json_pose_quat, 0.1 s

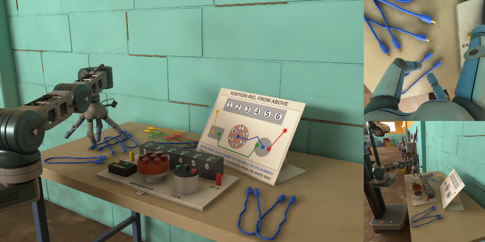R 474 168 75, 0 0 -100, -72 -69 0, 24, tips 0 -22 158, 124 0 138, 0 22 157, -124 0 138. Base. Camera -135 -1112 529, 62 74 -27, 76 -65 -2
{"arm": {"position": [0.474, 0.168, 0.075], "rotation": [0.002, 0.920, -0.391, 0.000], "gripper": 0.024, "thumb": [0.000, -0.022, 0.158], "index": [0.124, 0.000, 0.138], "middle": [0.000, 0.022, 0.157], "ring": [-0.124, 0.000, 0.138]}, "base": [0.000, 0.000, 0.000]}

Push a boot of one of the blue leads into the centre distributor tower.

{"arm": {"gripper": 0.025, "thumb": [0.000, -0.022, 0.157], "middle": [0.000, 0.022, 0.158]}}
